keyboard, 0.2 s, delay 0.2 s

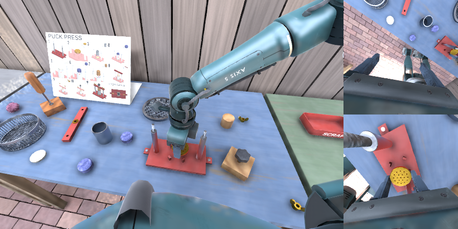R 28 409 264, 1 100 0, 33 0 94, 54. L -357 143 168, 1 100 -1, 98 -1 18, 110. Base. Camera 1327, 0 71 71, 100 0 0

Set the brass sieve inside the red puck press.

R> a2 f4 w1 x6
